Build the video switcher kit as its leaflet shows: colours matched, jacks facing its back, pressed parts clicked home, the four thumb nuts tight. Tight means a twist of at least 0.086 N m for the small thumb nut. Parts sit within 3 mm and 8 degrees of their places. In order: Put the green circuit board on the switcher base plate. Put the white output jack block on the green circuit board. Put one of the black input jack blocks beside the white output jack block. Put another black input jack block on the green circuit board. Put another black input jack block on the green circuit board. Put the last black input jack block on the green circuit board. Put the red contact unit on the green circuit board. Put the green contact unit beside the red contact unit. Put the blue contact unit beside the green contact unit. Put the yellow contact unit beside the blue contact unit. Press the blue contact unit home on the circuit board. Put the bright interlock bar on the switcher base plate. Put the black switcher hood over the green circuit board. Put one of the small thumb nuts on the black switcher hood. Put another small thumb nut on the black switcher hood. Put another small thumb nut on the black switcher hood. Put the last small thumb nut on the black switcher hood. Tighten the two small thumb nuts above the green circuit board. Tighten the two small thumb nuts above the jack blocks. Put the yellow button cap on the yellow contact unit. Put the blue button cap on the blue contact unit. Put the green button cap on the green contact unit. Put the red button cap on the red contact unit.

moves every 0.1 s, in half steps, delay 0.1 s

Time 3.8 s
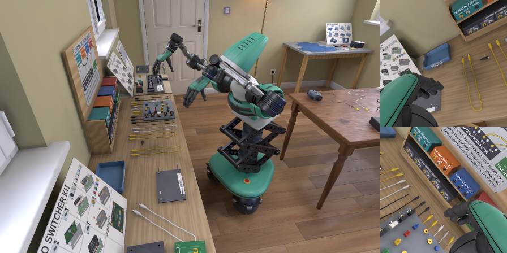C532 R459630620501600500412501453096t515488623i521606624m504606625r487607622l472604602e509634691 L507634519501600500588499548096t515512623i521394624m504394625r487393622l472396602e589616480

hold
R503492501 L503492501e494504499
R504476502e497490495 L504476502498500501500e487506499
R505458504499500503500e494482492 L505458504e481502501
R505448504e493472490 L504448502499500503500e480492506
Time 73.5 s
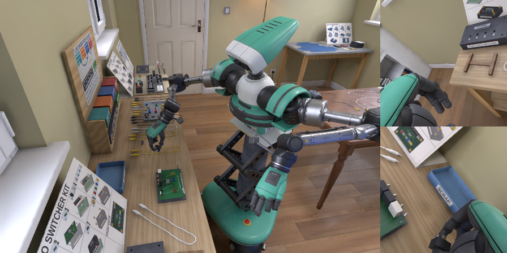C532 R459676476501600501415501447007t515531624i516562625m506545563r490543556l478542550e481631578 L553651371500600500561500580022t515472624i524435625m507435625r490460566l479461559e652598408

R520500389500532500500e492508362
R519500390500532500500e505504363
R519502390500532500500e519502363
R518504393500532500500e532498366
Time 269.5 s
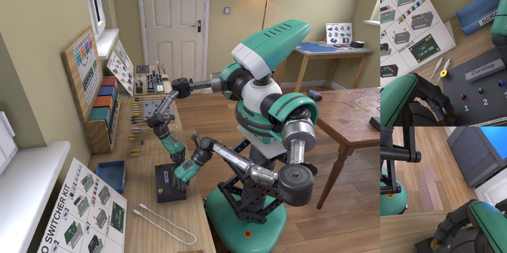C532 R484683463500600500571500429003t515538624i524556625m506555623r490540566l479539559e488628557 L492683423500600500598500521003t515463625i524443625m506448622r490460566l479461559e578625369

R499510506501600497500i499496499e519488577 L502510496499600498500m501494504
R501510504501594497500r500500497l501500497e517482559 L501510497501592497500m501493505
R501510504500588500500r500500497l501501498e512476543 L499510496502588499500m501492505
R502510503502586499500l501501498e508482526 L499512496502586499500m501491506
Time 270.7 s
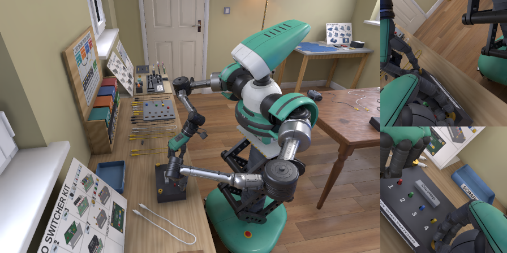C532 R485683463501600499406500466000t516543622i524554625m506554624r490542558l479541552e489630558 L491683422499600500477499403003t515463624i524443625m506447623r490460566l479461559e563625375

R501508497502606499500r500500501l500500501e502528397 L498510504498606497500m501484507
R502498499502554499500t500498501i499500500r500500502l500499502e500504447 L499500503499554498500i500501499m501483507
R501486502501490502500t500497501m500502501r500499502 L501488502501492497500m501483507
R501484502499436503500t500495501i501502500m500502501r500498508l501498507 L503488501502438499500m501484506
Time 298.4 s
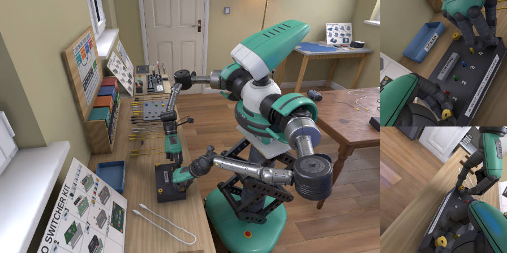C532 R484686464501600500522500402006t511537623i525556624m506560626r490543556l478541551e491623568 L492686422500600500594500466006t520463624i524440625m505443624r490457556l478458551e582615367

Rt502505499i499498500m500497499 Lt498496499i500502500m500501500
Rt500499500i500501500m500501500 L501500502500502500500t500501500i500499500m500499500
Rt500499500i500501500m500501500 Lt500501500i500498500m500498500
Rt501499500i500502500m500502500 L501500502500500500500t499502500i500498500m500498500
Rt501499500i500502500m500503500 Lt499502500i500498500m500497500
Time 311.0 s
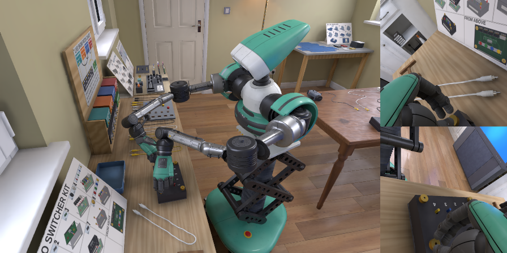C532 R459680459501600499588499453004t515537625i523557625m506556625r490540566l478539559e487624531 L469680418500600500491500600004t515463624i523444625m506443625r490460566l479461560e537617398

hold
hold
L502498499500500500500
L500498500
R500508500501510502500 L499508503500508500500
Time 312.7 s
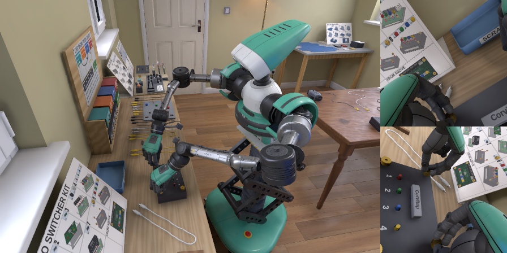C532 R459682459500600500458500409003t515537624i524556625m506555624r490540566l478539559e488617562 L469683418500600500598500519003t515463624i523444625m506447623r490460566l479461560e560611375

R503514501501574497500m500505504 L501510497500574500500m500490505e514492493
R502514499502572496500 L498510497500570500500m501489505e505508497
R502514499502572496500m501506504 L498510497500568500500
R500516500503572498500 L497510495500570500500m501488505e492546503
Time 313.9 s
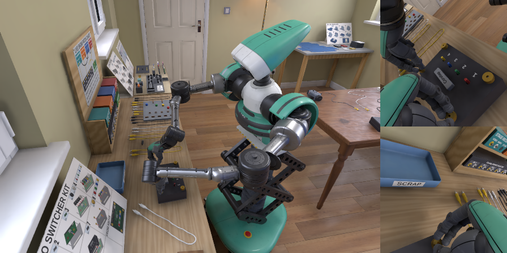C532 R460682458500600499428500570003t515538624i523556625m506555624r490540566l478539559e488623524 L469683418499600501485500401004t515463624i524443625m506444625r490460566l479461560e542624391

Rm501509505
hold
R501512502500498500500 L499510503499498498500i500501500
R501500502500484500500m500509505e495478513 L499498503499484498500
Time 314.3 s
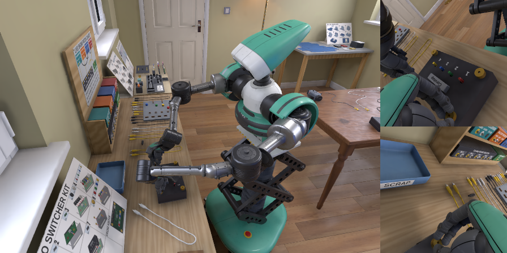C532 R460682458500600500431500573003t515538624i523556625m506556624r490540566l478539559e488623523 L469682418499600500481500402005t515463624i524443626m506444625r490460566l479461560e542624392

R499490503501470497500 L499488503502470499500
R499490503501476497500e494474519 L499488503502476499500m501489504
Rm500502501 Lm500505498
Rm500494497 Lm500510496
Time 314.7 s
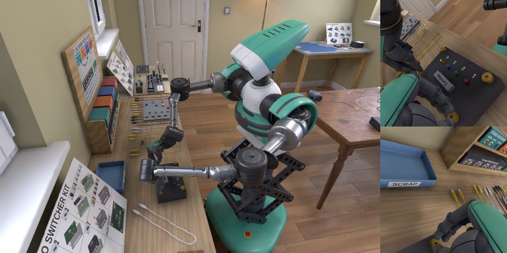C532 R460681459501600500422501562007t515538624i523557625m506564629r490540566l478539559e487618526 L469681418500600500495500400010t515463624i524444626m507432630r490460566l479461560e545624388

Rm500493496 Lm500510496
R500498500500492500500 L502500499500492500500m500506498
R499500503498454501500 L502500499500454500500
R499500503499414503500 L502500499500414500500
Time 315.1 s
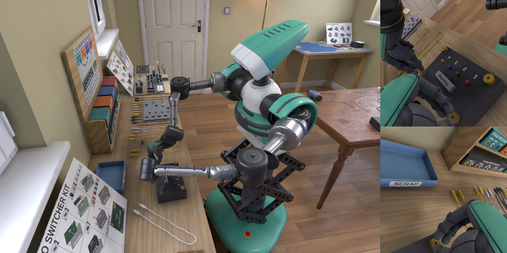C532 R460680458501600500418501557004t515538624i523557625m506557625r490540566l478539559e486617530 L468681418500600500502500400005t515463624i524444626m507443626r490460566l479461560e549623385

R502500503501402502500m500499500e490476584 L503498501501402502500e579486438
R504498502500408500500 L504498502501408502500
R502500503500414500500 L501498502501412502500
R501500504498416501500e506490576 L501500502501416502500e539466475
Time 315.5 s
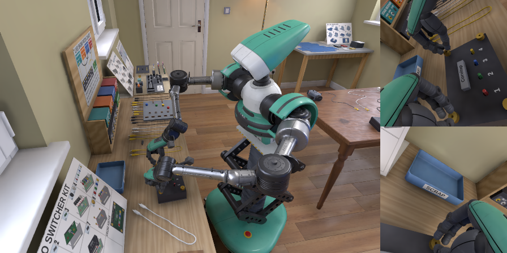C532 R460680459501600501400501493004t515538624i523557625m506557625r490540566l478539559e485614546 L469681418501600499564499423005t515463624i524444626m507443626r490460566l479461560e562620374

R499500503497418499500 L501498502502420503500
R499498503497418499500 L502498503501420502500e514486493
R499500503500418500500 L502500503503418501500
R498500504500416500500 L498500501503416501500
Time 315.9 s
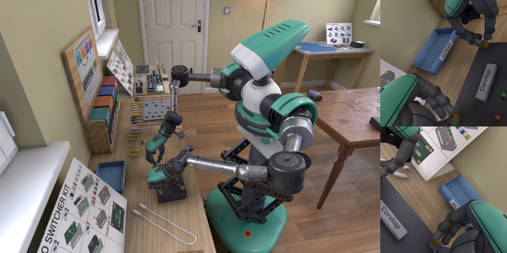C532 R460681459500600501422501438004t515538624i523557625m506556625r490540566l478539559e487612559 L469681418500600500596500472005t515463624i524444626m507443626r490460566l479461560e566616372

R496500501497440499500 L497500499501438502500
R496498501497472499500 L498498501498470501500
L500500500
hold
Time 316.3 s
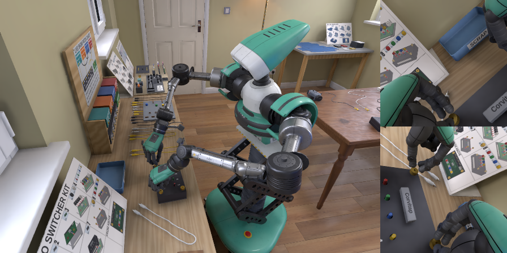C532 R460681460500600500448501415004t515538624i523557625m506556625r490540566l478539559e488612561 L469681418499600500600501507005t515463624i524444626m507443626r490460566l479461560e564617373

Re499494498
R500500500500480500500e500486500 L501500502500480500500
R500502500500450500500 L501500502502450499500
R498498501500432500500 L499500503502432499500
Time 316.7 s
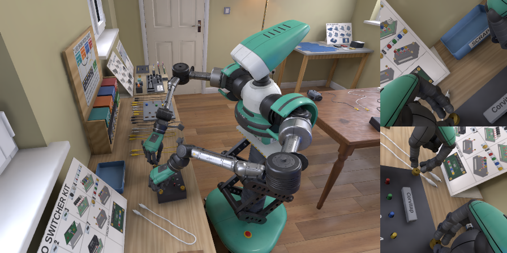C532 R460681460501600501457501410004t515538624i523557625m506556625r490540566l478539559e488611561 L469681418500600500598500518005t515463624i524444626m507443626r490460566l479461560e562617374

R497500502500426500500 L499500503500424500500
R497500499498422501500e496558481 L499500503500420500500e446504538
R499500498498416501500 L498500501499416498500
R497502499500406500500 L498500501501406497500
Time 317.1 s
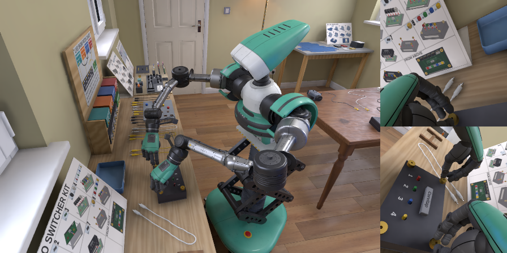C532 R459681459500600500511500401004t515538624i523557625m506556625r490540566l478539559e487620557 L469681418499600501574500567005t515463624i524444626m507443626r490460566l479461560e551619382

R497500499500396500500 L499500503502396499500e431516569
R499502498500390500500 L499500503500390500500
R501498497500392500500 L499500503499394498500e437494578
R501500497500428500500 L501502502501428497500
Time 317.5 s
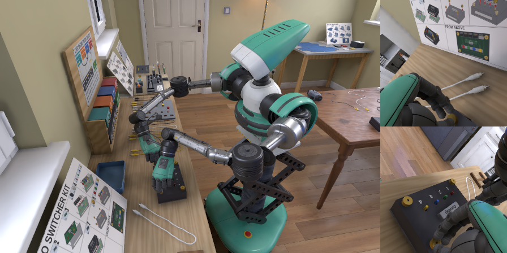C532 R459681459501600499576499435004t515538624i523557625m506556625r490540566l478539559e486624536 L469681419499600501508500600005t515463624i524444626m507443626r490460566l479461560e538621396

R500498500501470502500 L500496500499470498500
hold
hold
R500512500503518501500 L500514500500518500500e506494491
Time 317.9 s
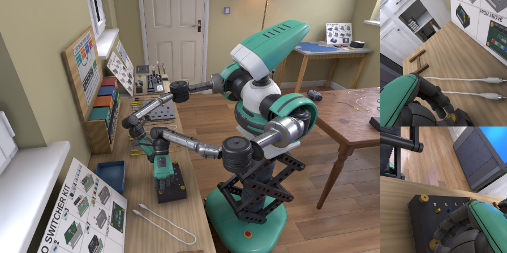C532 R459680459501600499589499453004t515538624i523557625m506556625r490540566l478539559e487624531 L469680419500600500486500599005t515463624i524444626m507443626r490460566l479461560e536620399

R500524500503538501500 L500526500500538500500
R499520503500570500500 L502518499500570500500
R499512506500596500500m500502501e500498612 L504510502500596500500e551482433
R499510506500606500500m500503502e505486609 L503510501499606498500m500497502e560480429
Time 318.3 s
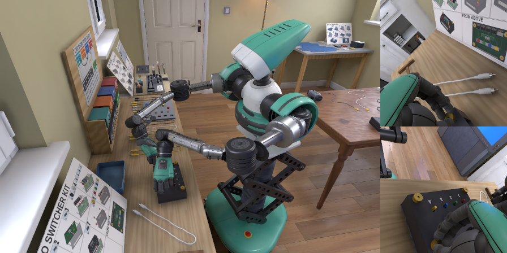C532 R459682459500600500566500425003t515537624i523556625m506554624r490540566l478539559e486625546 L469683419499600500523500597003t515463624i524444626m506446624r490460566l479461560e542618390

R499512506502604499500t500499501e509476591 L504510499499604498500m500495503e565484433
R499510503499594498500m500504503e509472566 L503508498500594500500e565488443
R499510503499584498500t500503499i500498499m500501501e506468544 L503508498500584500500m500493504e559494452
R501510504501578497500t501507498i500496499m500499501r500500497l501500498 L502508496499578498500m501492504e553496461
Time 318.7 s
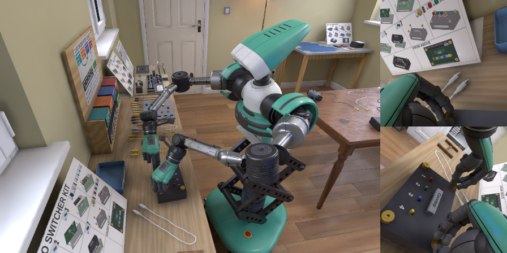C532 R459682459500600500501500400004t515537625i523557626m506555624r490540566l478539559e488619560 L469683419499600500581501559003t515463624i524443626m506447623r490460566l479461560e555614379

R502512503501576497500t501505498i500498499e502482513 L502508496501578497500m501491504e549496469
R501512502502578499500i500497500m500500501r500500497l501500497 L502508496502578499500i500500499e543494475
R502512503502578499500t500499500i500498500r500500497 L502510496502578499500m501490505e534486482
R501510502502576499500l500501498 L502510496500576500500m501490505e519488489
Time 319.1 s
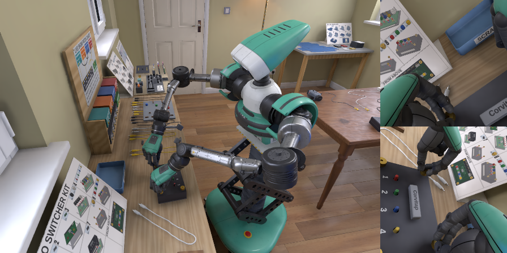C532 R460683459500600500447500415000t516542623i524554625m506554623r490540563l479539557e488615561 L470683419500600500600500506003t515463624i524443625m506446623r490460566l479461560e563612374

R500510500501574497500t499495502i500502500m500502502r500500504l500500503 L499510496500574500500m501489506
R500510500501574497500i500503500m500502502r500501504l500500503 L499510496500572500500i499501500
R501510502502574499500m500503502 L499510496499572498500m501488506
R500512500502576499500t500497501m501504503r500500501l500500501 L497510495499574498500
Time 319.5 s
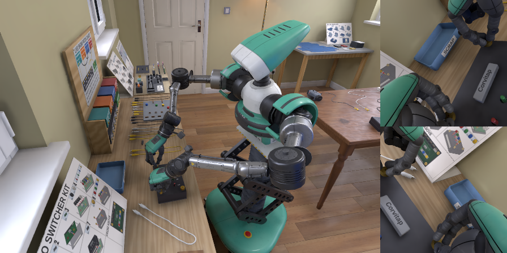C532 R460682459500600499411500454002t515538624i524556625m506555624r490541565l479539559e486618554 L470683418500600499589500455004t515463624i524443625m506446624r490460566l479461560e564613373

R500512500502576499500e495510433 L497512495502576499500i500501500m500488505e479556515
R499512498503584498500e497510422 L497512495502584499500m500487505e465558527
R499512498502598496500t500500499m500505504e502518408 L496512498501598497500
R499512498501608497500t500501500e508526402 L494512499499608498500
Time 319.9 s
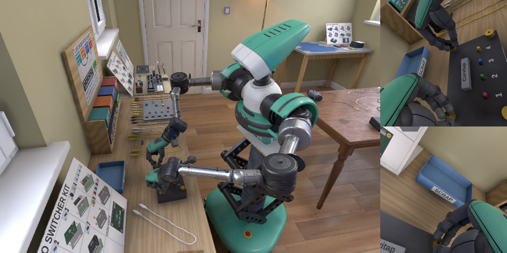C532 R460682459500600499401500511004t515536625i524557625m507555624r490540566l479539559e486620538 L470683417499600499549500413005t515463624i524443625m506444625r490460566l479461560e557622378

R497512499502612499500i500499500e518536403 L496512501499612498500i500502500m501488505
R500506500502580499500m500506504e517532433 L497504502501580497500
R503494501502522499500m500507505 L499492503501522497500m501488506
R501488502500462500500m500507504 L501488502499462498500
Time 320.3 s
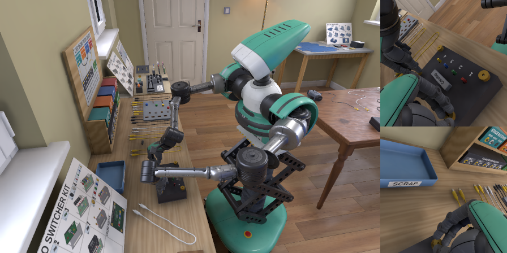C532 R460682458500600500426500568003t515537625i524556625m506555625r490540566l479539559e488625525 L469682417500600500488500401005t515463624i524444626m506442626r490460566l479461560e544623389

R499490503500418500500m501507503 L503492501500418500500
R501494504500396500500m501503500e488474591 L504494502501396502500i500499500m500506497e586488431
R502496503500396500500m500497498 L504496502503394501500m499510495
R502498503498402501500m500495497 L504498502503402501500m499509496
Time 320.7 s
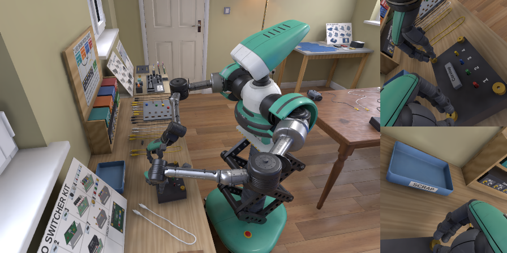C532 R460681459501600501401501516006t515537625i524556625m507562628r490540566l479539559e486620542 L469681417500600499545499411008t515463624i524444625m507436629r490460566l479461560e559621376

R502500503498412501500e504488580 L502500503501412502500m500505498e544466472
R499500503498420501500m500498499 L501498504501420502500m500502499
R498498501498422501500 L501498504503424501500
R499500503498420501500 L501500504503422501500
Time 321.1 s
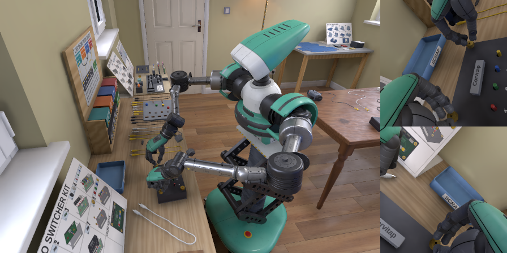C532 R460681459500600501411501455004t515537625i524556625m507557625r490540566l479539559e487619556 L470681418501600499589499454005t515463624i524444626m506443625r490460566l479461560e566614372

R499500503499420498500e510488542 L501500504501420502500
R497500502499420498500 L499498503501418502500
R496498501498418501500 L498498501501416502500
R496498501498418501500 L498500501500416500500
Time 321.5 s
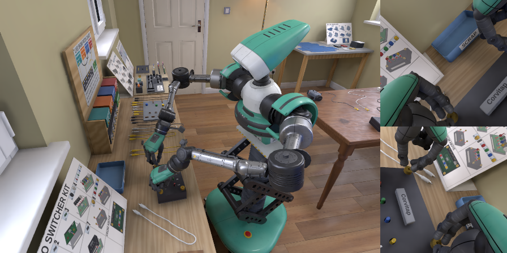C532 R460681459501600501445501417004t515537625i524556625m507557625r490540566l479539559e488617562 L470681418500600501600500503005t515463624i524444626m506443625r490460566l479461560e564614373

R496498501497420499500 L497500502499418498500
R496498501497418499500 L497500502499416498500
R496498501500414500500e496544459 L498500501499414498500e437506546
R497500499500404500500 L498500501501404497500
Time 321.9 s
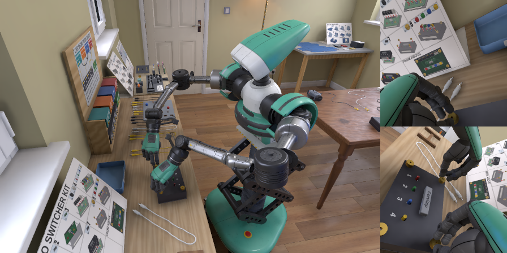C532 R459681460500600500509500400004t515537625i524556625m507557625r490540566l479539559e488623558 L469681419499600500576500565005t515463624i524444626m506443625r490460566l479461560e552616381

R499502498500394500500 L498500501501392497500e427514570
R499500498500388500500 L497502502501386497500
R501500497500392500500 L498502504501392497500e438516579
R501510497502442499500 L502512503501442497500
